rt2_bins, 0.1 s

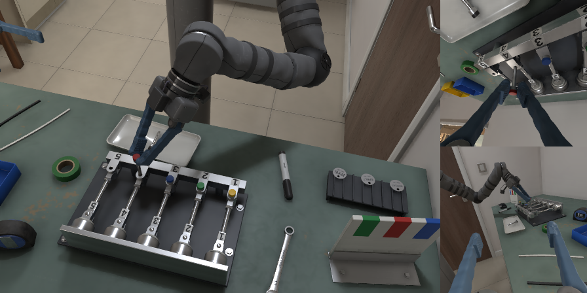R 451 -270 158, 16 98 -8, 99 -16 -2, 124. L 613 150 129, 51 -33 -79, 56 83 1, 14. Camera 1017 443 738, -61 -19 -77, -34 94 4

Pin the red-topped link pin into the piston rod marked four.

0 128 128 128 128 128 128 0 128 128 124 128 128 128 255
